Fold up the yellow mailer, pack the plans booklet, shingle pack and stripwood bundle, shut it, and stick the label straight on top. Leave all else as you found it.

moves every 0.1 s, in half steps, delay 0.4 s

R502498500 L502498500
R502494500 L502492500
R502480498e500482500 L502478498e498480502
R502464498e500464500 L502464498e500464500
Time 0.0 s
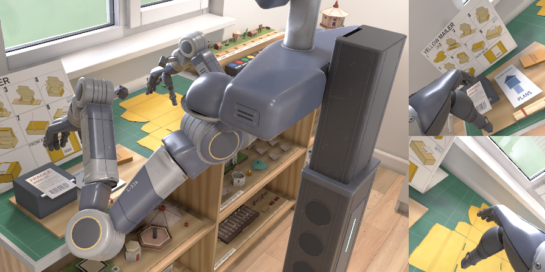C531 R477669595500600500422500563096t515488623i521606624m504606625r487607622l472604602e543675554 L431663494500600500578500437096t515512623i521394624m504394625r487393622l472396602e460659416

R502456498e500456500 L504456501e500458500
R504460501e500460500 L504460501e502462500
R502472500e502468498 L502472500e504470501
R502488500 L502488500
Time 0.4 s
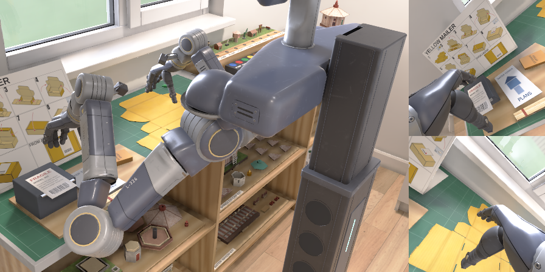C531 R477665595500600500422501563096t515488623i521606624m504606625r487607622l472604602e542671555 L431659494500600500578500437096t515512623i521394624m504394625r487393622l472396602e460655416

hold
hold
hold
L502498498
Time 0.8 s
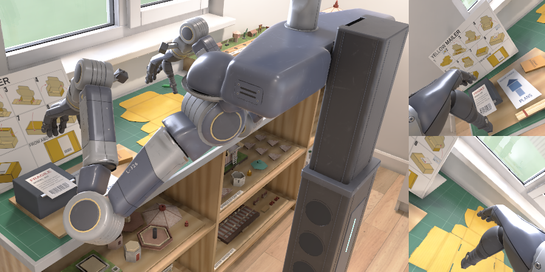C531 R477659595501600500422501563096t515488623i521606624m504606625r487607622l472604602e543664554 L431653494500600500578500437096t515512623i521394624m504394625r487393622l472396602e461649416

B500499500
B499494500
B496484500
B493472501
B491462501
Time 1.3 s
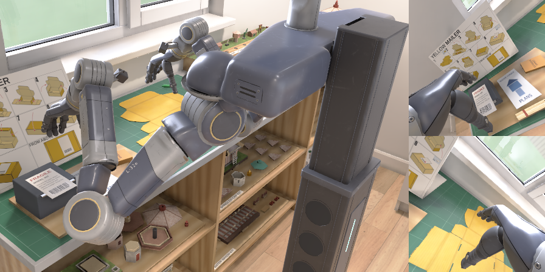C531 R477659595501600500422501563096t515488623i521606624m504606625r487607622l472604602e543664555 L431653494500600500578500437096t515512623i521394624m504394625r487393622l472396602e461649416

B489453501
B488447501
B487442502
B486439502
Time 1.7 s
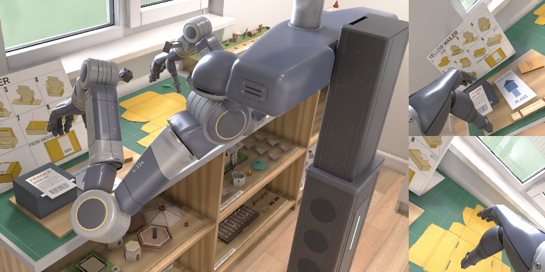C531 R483659600501600500422501563096t515488623i521606624m504606625r487607622l472604602e552665562 L437653499501600500578500437096t515512623i521394624m504394625r487393622l472396602e469649423

B486437502
B486438502
B486440501
B487445501
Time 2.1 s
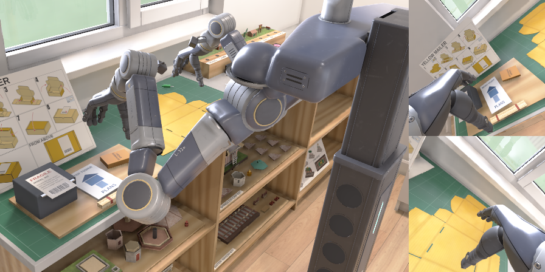C531 R503659616501600500422501562096t515488623i521606624m504606625r487607622l472604602e572664578 L457653514500600500578500437096t515512623i521394624m504394625r487393622l472396602e490649439

B489451501
B491459501
B493469501
B495479501
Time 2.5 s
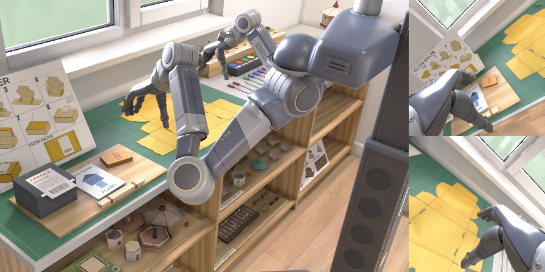C531 R525659633500600500421501562096t515488623i521606624m504606625r487607622l472604602e593664595 L480653532500600500578500438096t515512623i521394624m504394625r487393622l472396602e512649455

B497489500
hold
hold
hold
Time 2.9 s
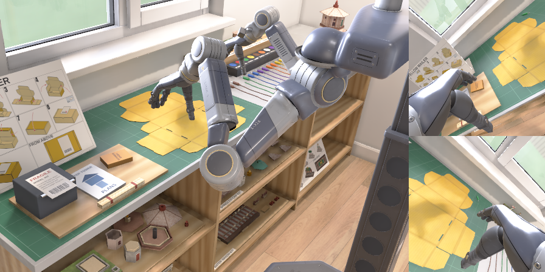C531 R538659644500600499421501562096t515488623i521606624m504606625r487607622l472604602e604664604 L493653542500600499578500438096t515512623i521394624m504394625r487393622l472396602e524649464

hold
hold
hold
Lt500504499i500495498m500498499
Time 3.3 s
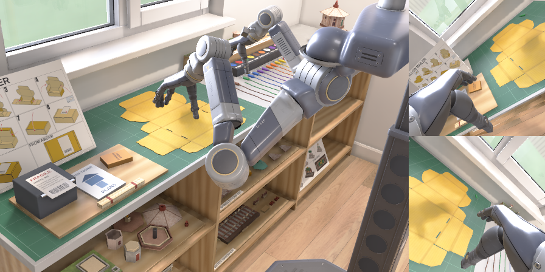C531 R538659644501600500421501562096t515488623i521606624m504606625r487607622l472604602e605664605 L494653542500600500578500438096t515512623i521394624m504394625r487393622l472396602e525649465

Lt498512494i500491495m500491495r500495497l500498499
Lt501519489i500480487m500483489r500487492l499491494
Lt501519487i500480485m500482487r500483489l499487490
Lt502514489r500483487l498482483
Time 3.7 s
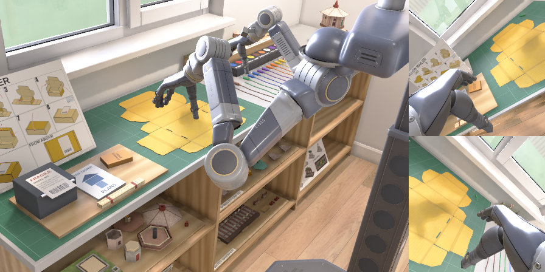C531 R539659644500600500421501562096t515488623i521606624m504606625r487607622l472604602e605664605 L494653543500600500578500438096t515513623i521393624m504393625r487393622l472396602e525649465

Lt499507493i500493492m500491492l498487487
Lt501503497r500493494
Lt499501499i500499499l499497497
Lt499500499
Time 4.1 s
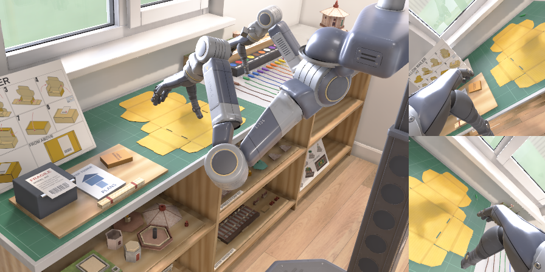C531 R539659644501600500421501562096t515488623i521606624m504606625r487607622l472604602e605664605 L494653543500600500578500438096t516534610i521373610m504375612r487377611l471383592e525649465

Rt500496499i500505498m500502499r500501500 Lt499500499r500499499l500499499
Rt500488495i500514493m500509495r500506497l500502498
Rt499481489i500520487m500517489r500514492l499509494
Rt499481486i500519486m500518487r500516489l499513490
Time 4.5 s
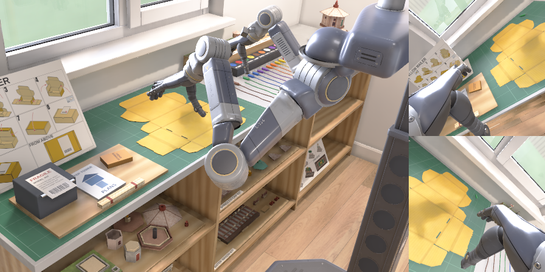C531 R539659644501600500421501562096t515488623i521606624m504606625r487607622l472604602e605664605 L494653543500600500578500438096t515537607i521370607m504370608r487370605l469376584e525649465

Rt500486488r500517487l497519483
Rt500493493i500506493m500509492r500510491l498514486
Rt498498497r500507494
Rt498499499r500503497l500503496
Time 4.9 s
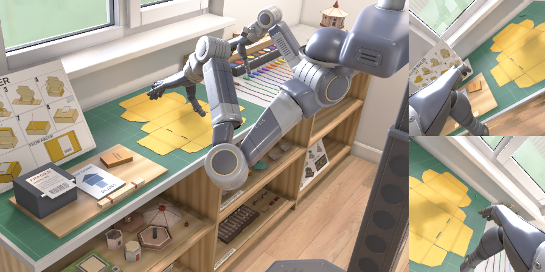C531 R539659644501600500421501562096t514473616i521621617m504618618r487616617l472608600e605664605 L494653543500600500578500438096t515536606i521370607m504370608r487369604l469375583e525649465

Rt501500499
L497498504
L485494511502500502500e492502517
L471488522503500505500e490508531
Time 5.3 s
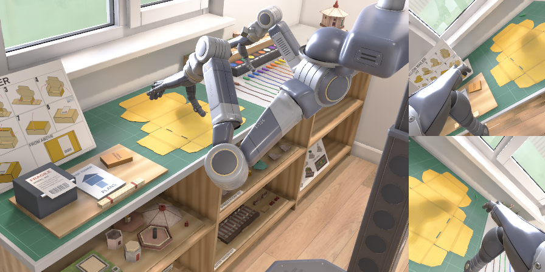C531 R539659644501600500421501562096t513464607i521629607m504630608r487629606l469624584e605664605 L494653543500600500578500438096t515536606i521370607m504370608r487369604l469375583e525649465

L456486534505500505500e487510544
L446488544507500506500e486512556
L440492551507502506500e490516569
L439498555e492516576
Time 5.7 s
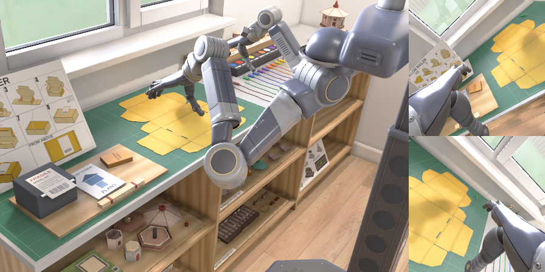C531 R539659644500600500421501562096t515464606i521629607m504630608r487631604l470624585e605664605 L491652545499600501578501438096t515536606i521370607m504370608r487369604l469375583e523649468

L443510558502502502500e497516581
L451526559500502500500e505518583
L461540561498504498500e513518584
L471554559495506495500e518518581
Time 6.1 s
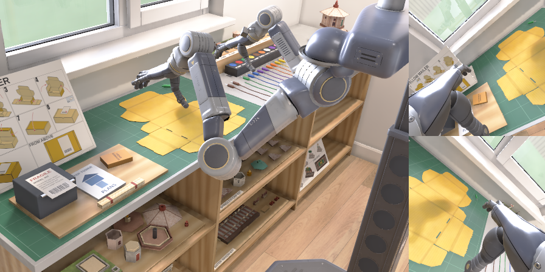C531 R539659644501600500421501562096t515464606i521629607m504630608r487631604l470624585e605664605 L478650555496600505578506437096t515536606i521370607m504370608r487369604l469375583e521652483

L486564556491508494500e521516574
L500568551489510494500e525514567
L507566544489510492500e525510556
L513558535491508494500e524508544
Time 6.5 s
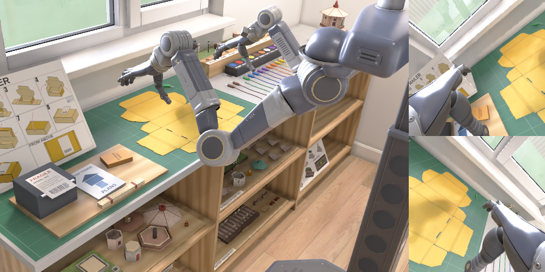C531 R539659644501600500421501562096t515464606i521629607m504630608r487631604l470624585e605664605 L467659570500600503576502435096t515536606i521370607m504370608r487369604l469375583e523656501

L515546524493506496500e518506530
L511528515496504497500e510504519
L505510505e504500509
L502500500500500500500
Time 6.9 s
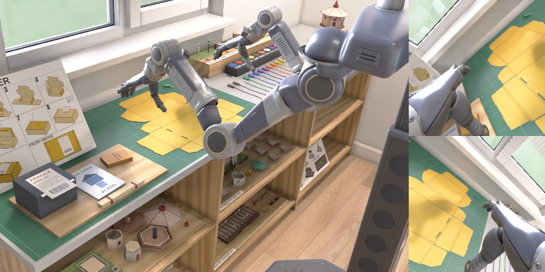C531 R539659644500600500421501562096t515464606i521629607m504630608r487631604l470624585e605664605 L467672579506600496571493430096t515536606i521370607m504370608r487369604l469375583e528658513

L502498498
hold
hold
hold
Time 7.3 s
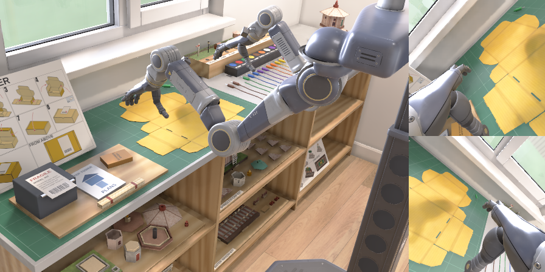C531 R539659644500600500421501562096t515464606i521629607m504630608r487631604l470624585e605664605 L469678582507599493569490429096t515536606i521370607m504370608r487369604l469375583e530659516

hold
L503496496
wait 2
R489534524498494498500t500501502i500499502m500498502r500499501l501498503 L497520504t500498502i500502502m500501502r500502502l501502502
R475572550495488493500t500508508i500491508m500491508r500491508l502491509 L492540507t500492508i500510509m500510509r500510509l503509510
R473586562493488492500t500512510i500488510m500488510r500488510l502489511 L494546507t500488510i500513510m500512510r500512510l502510510
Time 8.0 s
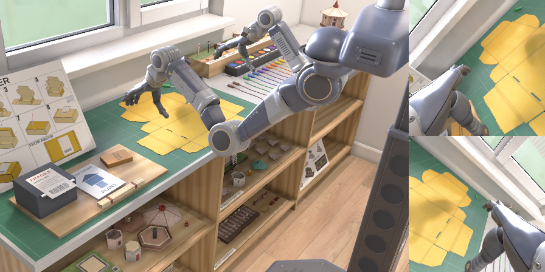C531 R539659644500600500421501562096t515464606i521629607m504630608r487631604l470624585e605664605 L469677581507599493569490429096t515536606i521370607m504370608r487369604l469375583e530659515

R473584560495488493500t500511508i500486510m500488509r500488509l501490509 L497542505t500489508i500514510m500513509r500512509l502509509
R477582552497488495500t500508505i500486509m500488508r500487508l500490508 L500538502t500491505i500514509m500513508r500513508l500510509
R483580541496490497500t500505503i500487508m500488508r500488507l500490508 L502536498i500512507m500512507r500512507l500510508
R493582525498494498500t500504502i500489506m500488506r500489506l500495504 L505536497t500497502i500507504m500511506r500512506l500510507
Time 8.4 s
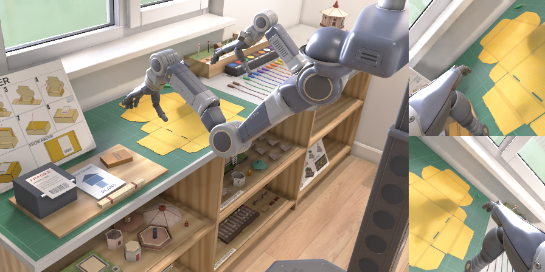C531 R535669651504600497418505557096t515468611i521625612m504625613r487626609l471619591e606664607 L468683582508599493569489429096t515532611i521375612m504375613r487374609l471380589e531660515

R500574508t500503502m500495503r500497502l501496503 L505534497t500497502i500507503m500504503r500504503l500505503
R504546499t500505503m500495501r500497501l501497502 L503520496t500495502m500504501r500504501l500503502
R502514498t500508504r500497501 Lt500492504i500503501l500501501
Rt500506503l500499501 Lt500495503
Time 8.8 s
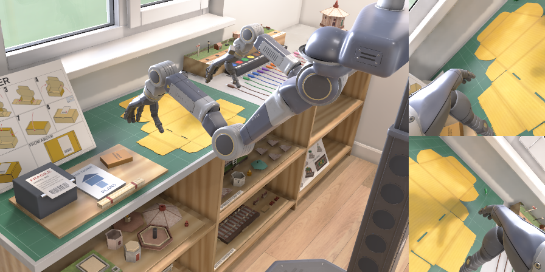C531 R530690662509599494414511550096t515479618i521607624m504608624r487609620l471605602e606663609 L468693583507599493569489429096t515521618i521393624m504392624r487392621l472394601e533662514

Rt500506503
Rt500503501i500499500m500499500 L502498500t500497501
Rt500510502i500495501m500497500 Lt500494502i500501501m500502501
Rt500502501i500502500m500501500 Lt500497501i500498499m500501500
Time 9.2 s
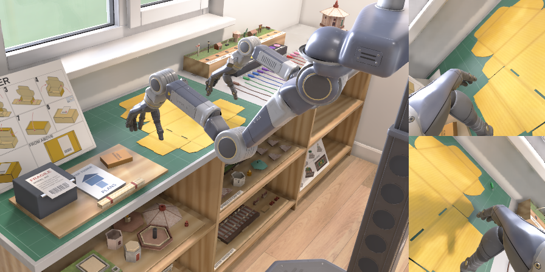C531 R530696662509599494414511550096t515485622i521602625m504604625r487605621l472603603e608664608 L468696582507599493569490429096t515515621i521397625m504396625r487396622l472397603e534663514

R503496496m500501500 L502498500t500493502i500501500m500502500
Lt501500500i500498500m500499500
Lt500501500i500499500m500499500
hold
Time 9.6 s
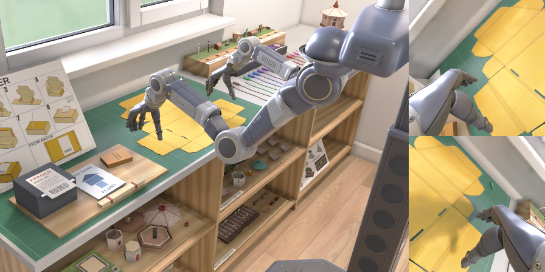C531 R530696662509599494414511550092t515492624i521596627m504602625r487604622l472602604e608664608 L468696582507599493569490429096t515510624i521399626m504397626r487396622l472397603e534663514

Rt500499500
R502506500 L502504498
R502518498 L504516499500502500500
R505528497 L506524499
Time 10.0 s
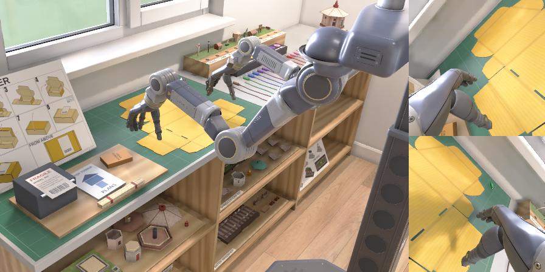C531 R531696662509599494414511550096t515491624i521601626m504604625r487604622l472602604e608664608 L468696583507599493569490429096t515509624i521397625m504397625r487396622l472397603e534663514

R505530497 L508522500
R504524499502502500500 L506512499
R504516501
R502514498 L502502498
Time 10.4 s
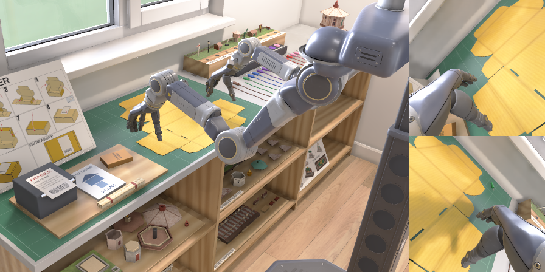C531 R531699662509599494414511550096t515490624i521601626m504604625r487604622l472602604e609665607 L468698583507599493569489428096t515510624i521397625m504396625r487396622l472397603e535664514

R502514498 L500506500
L500506502
Rm499503501
hold
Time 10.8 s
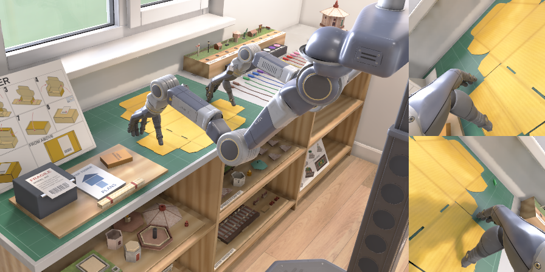C531 R531702662508600496414509550096t515490624i521601626m505603625r487604622l472602604e610666606 L469701583507599493569490428096t515510624i521397625m504396625r487396622l472397603e536665513

Rm499504501 Lm500499500
hold
R511512494495500495500 L505504495
R521510486491500492500m499505500 L515508489498500500500m500498500
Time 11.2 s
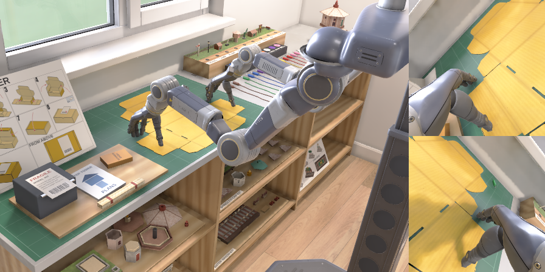C531 R531703662507600497414508551096t515490624i521601626m504602625r487604622l472602604e610666606 L469702583507599493569490428096t515510624i521397625m504397625r487396622l472397603e536665513

R528510481 L522510482
R531512480m499498501 L527510479m500503501
R538512475495498493500m500493502 L536508475
R548512467i500502499m500490503 L545508469m501508502
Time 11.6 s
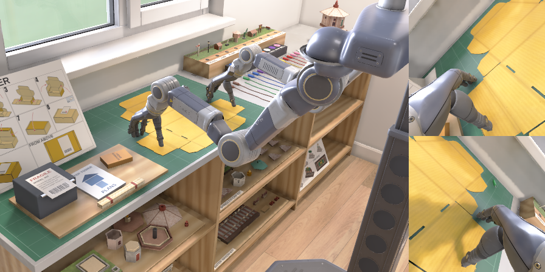C531 R532702661508600495414509550096t515490624i521601626m504608624r487604622l472602604e611667606 L470702582506600493569490428096t515510624i521397625m504393625r487396622l472397603e537666513

R555512462m501487503 L552510464m501509502
R557512463m501486503 L555510462m501510502
R557514463i500503499m501484503 L555510462m501511502
R557514463i500505499m501485503 L555512462m501511502
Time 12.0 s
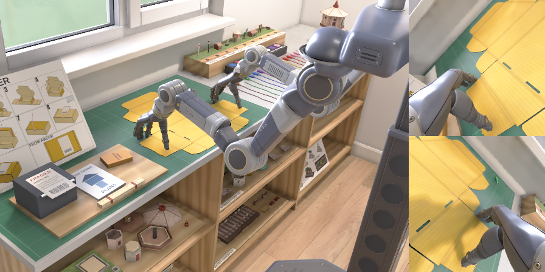C531 R540703655508600495414510550096t515490624i521602625m503614623r487604622l472602604e616671601 L478702576505600494569492428096t515510624i521397625m504391624r487396622l472397603e543670508

R557514461m501485503 L557512463
R560514459i500502499m500485503 L559512461m500510502
R555514462m500485502 L552512464m500510502
R541514472i500498501 L540512474m500510502
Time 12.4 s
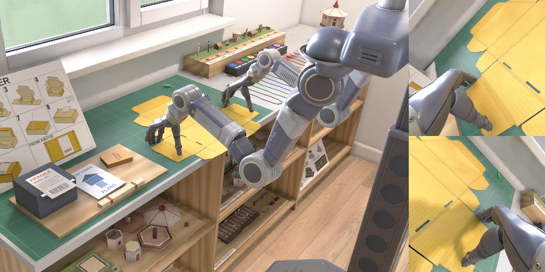C531 R551702648508600496414509550096t515490624i521604625m504608625r487604622l472602604e625676594 L489702569505600494569492428096t515510624i521397625m504394625r487396622l472397603e554676503

R526514481 L524512483m500510502
L512512490m501510502
Rm501490502
L507512495m501511502
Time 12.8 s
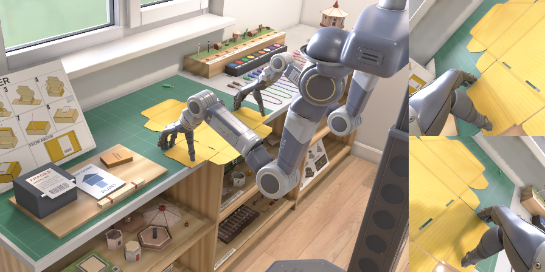C531 R560702643508600496414509550096t515490624i521605624m504603625r487604622l472602604e632679587 L497702564505600494569493428096t515510624i521397625m504395625r487396622l472397603e564679498

Rm501491502
R504502493495498495500t500501500i500498500r500499500l500501500 L504500501495504493500t500499500m500512501r500501500
R496478489496494497500 L499478512495514493500
R490466480499486504500t500503501i500499500m500499500r500494500l500497502 L495468522497524495500t500496501i500501500m500501500r500502500l500502501
R487468467501478513500i500499500m500505498r500497500l500498501 L497476526501532496500t500499500i500502500m500494499
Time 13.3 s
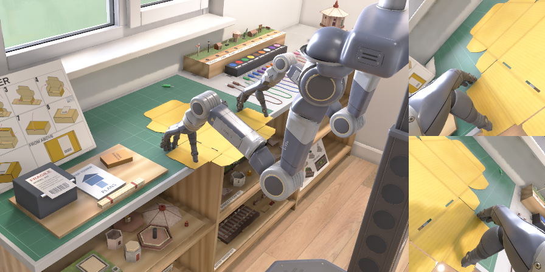C531 R561702642508600495414510550096t515490624i521604625m504601626r487604622l472602604e633679587 L498702563505600494569492428096t515510624i521397625m504397626r487396622l472397603e565679498

R487480454503474515500t500505501i500497501m499502498r500496500l500498501 L501490525503536496500t500498500i500503500m500494499r500502500l500502501
R487486452505474517500t500513502i500493502m500497499l500499501 L501496525503536496500t500499500i500499499r500502500
R487490452506472520500t500503500i500495500m500497500r500496500l500498501 L499498524503536496500t500498500i500498499m500501500r500503500l500499499
R488490450506472520500t500501499r500496500 L499498526503536496500
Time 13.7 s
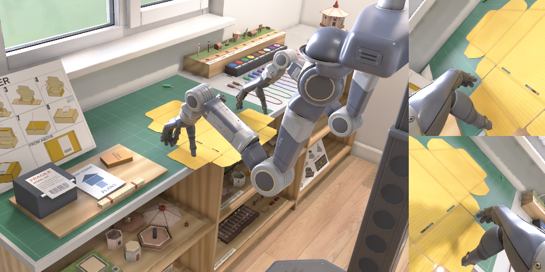C531 R558697638505600496409506541092t515492624i521602625m504597626r488600622l472600605e633679587 L497698567507599491555489418090t515507624i521401626m504403626r488398622l472399604e557677501

R489492447504474519500t500499499m500497500r500496500l500497501 L499498526503536496500t500497500m500503500r500503500l500503501
R492494441502474519500i500497499r500496500l500497501 L501498527503536496500l500503502
R498498432502474521500t500503500i500496500m500495500r500496500l500497501 L501498525503536496500t500497500m500503500r500503500
R502502421501476523500t500503500i500495500r500496500l500497502 L501498525503536496500i501492498m500501500l501502501
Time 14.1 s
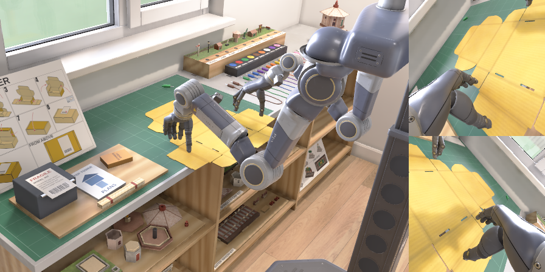C531 R555694627491600500402491520081t515499625i521595626m504595625r488596622l472597606e639680581 L497697573507599491530489405087t515505624i521405627m504401625r488401622l472399604e550674503

R506504411499478522500t500503500i500494500m500495500r500496500l500495502 L501498527505536497500t500487501i500498499m500503500r500503500l501503501
R509506410497478522500t500503500r500496500 L501498527505536497500t500498500i500495498l500501501
R511510408497478524500t500503500i500495500m500495500r500496500l500495501 L501498525502536498500t500499500i500507499m500503500r500503500l500502501
R511512406497480524500t500503500r500496500l500498500 L499498524502536498500t500495500i500502500m500503500l500502501
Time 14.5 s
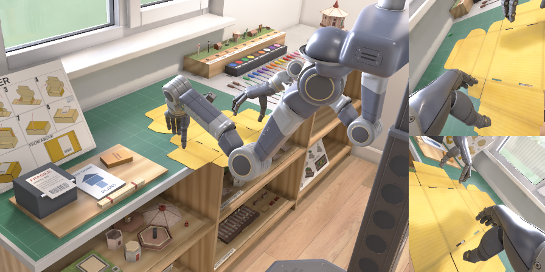C531 R553694610473596498404473499073t515502625i521590625m504590625r488591622l472593608e648680573 L497697580508599491498491400083t515502624i521402627m504404625r488404621l472403606e542670507

R509510410497480522500t500508500i500495500m500495500r500495500l499500499 L499498526503536496500t500500499i500501500m500503500r500503500l500503502
R506512413497480522500t500509500i500495500m500498500r500495500l499500499 L501498527503536496500t500501500i500501500m500501500
R499522424496482520500t500501500i500497500m500497500r500497500l499505498 L501502527503536496500t500492500i500507500m500503500r500503500l500503501
R490538441497486516500t500503500r500498500l499504498 L501508527503536496500t500500501i500501499m500502500
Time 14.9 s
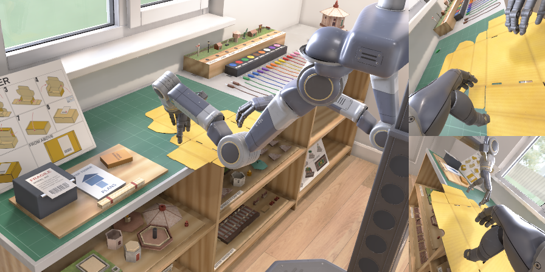C531 R555695591460591492410459486065t515505625i521585625m504585625r488587622l473584611e662676563 L496697585507599491474493404076t515497625i521405626m504407625r488407621l472405607e534664513

R479546455498488512500t500511499i500494500m500496500l499502498 L502520521502530498500t500501500i500503500
R472550466498490510500t500502500i501500500m500499500l499505498 L502538511502516500500t500504500i500502500
R469540483498494508500t500507499i500496500m500498500l500500498 L502544502t500502499
R463522509499496504500t500496500i500503500m500501500l500500499 L500538498
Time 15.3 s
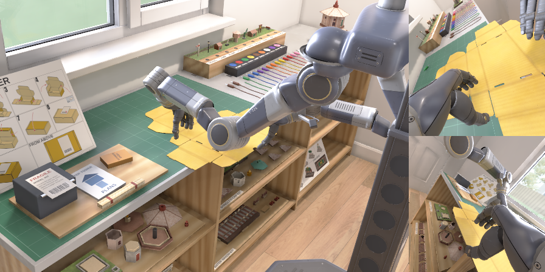C531 R554700574448584484420446476056t515510625i521581625m504582625r488582622l473583611e670672561 L496698591507599491447496415067t515492625i521409626m504410625r488410621l473411609e527655521

R470508518t500497500l500498500 L499540494
R483506513 L499538494494500501500m498497503
Lm497496503
Rt498499500m499500500
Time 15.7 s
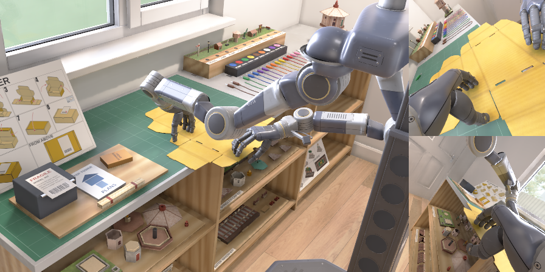C531 R546708571444581479424441472049t515516624i521579625m504581625r488582622l473584609e665675565 L496703593507600494441500419069t515496624i521411626m506413623r488410621l473411609e527652524

Lm497495504
R495484503501500494500m499499500 Lm497494504
R493452503502500488500t497500500 Lt499499501i501499500
R487426501506500481500m500499500 Lm496493505
R480420506508502471500 Lm496492505
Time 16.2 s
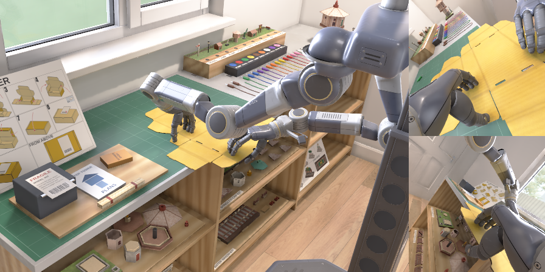C531 R545709572444581479424441472054t516512625i521581625m504582625r488582622l472584609e663676566 L496703593507600495440500420069t515496624i521411626m505413623r488410621l473411609e527652524

R473424513509508465500t498502499 Lm495491505
R468428518511512466500 Lm495490504
R463432523511514468500t499503499 Lm495489504
R460436526509514467500 Lt499499500m495489504
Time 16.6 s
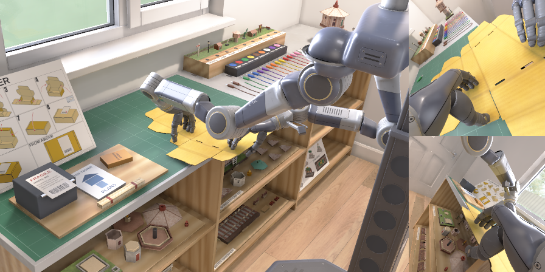C531 R544698571454587482419450470055t515511625i521581625m504581625r488582622l472584609e658678570 L496703593507600495440500420069t515496625i521410626m505414624r488410621l473411609e527652524

R453438531507516467500t500503500 Lm495488504
R444440541505520468500
R436440552503522474500 Lm495487504
R431444557502522482500t500502501 Lt499500499m495487503
